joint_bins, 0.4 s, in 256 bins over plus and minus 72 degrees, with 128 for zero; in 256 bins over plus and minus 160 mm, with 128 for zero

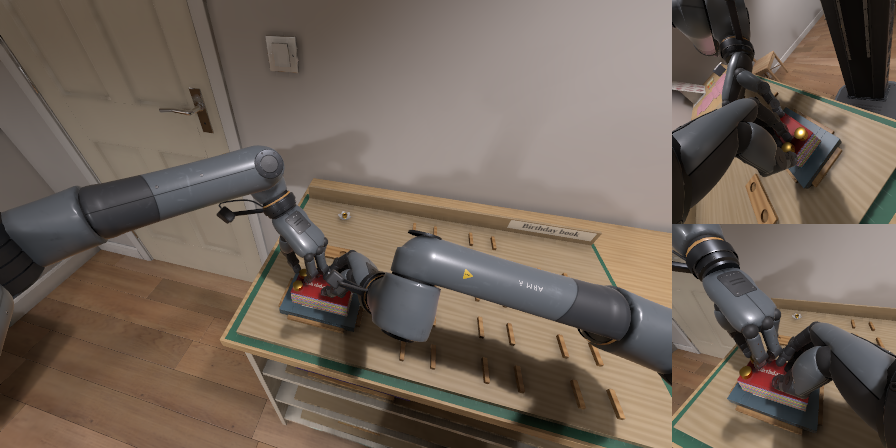R joints 44 55 -53 131 -152 67 -71, 457 25 93, 14 60 -79, 97 -23 0, 14, tips 17 32 124, 25 62 124, 6 62 125, -13 40 66. L joints 67 57 -64 102 119 -76 -72, 491 80 87, 0 0 -100, 57 83 0, 16, tips 19 -29 124, 25 -63 124, 6 -60 124, -13 -41 57. Torso joints 618. Base. Camera 133 3 558, 73 2 -68, 3 -100 0

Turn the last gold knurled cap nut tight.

128 128 128 128 128 128 128 40 128 128 128 128 128 128 128 128 128 128 128 128 125 147 121 154 107 168 187 43 127 128 127 128 130 128 128 130 128 128 129 135 129 128 128 128
